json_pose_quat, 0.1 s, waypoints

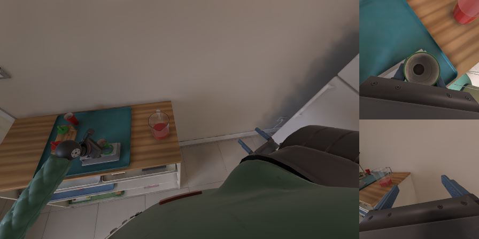R 308 -496 175, 99 15 -7, 16 -99 6, 110. L 601 197 80, 33 -45 -83, -86 -51 -6, 47. Base. Camera 119 -28 825, 53 -24 -81, -41 -91 0
{"right": {"position": [0.308, -0.496, 0.175], "rotation": [0.031, -0.728, -0.078, -0.680], "gripper": 0.110}, "left": {"position": [0.601, 0.197, 0.080], "rotation": [0.120, 0.827, -0.481, 0.266], "gripper": 0.047}, "base": [0.000, 0.000, 0.000]}

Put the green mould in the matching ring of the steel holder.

{"right": {"rotation": [0.031, -0.728, -0.077, -0.681]}, "left": {"position": [0.601, 0.197, 0.079], "rotation": [0.124, 0.827, -0.479, 0.265], "gripper": 0.051}}
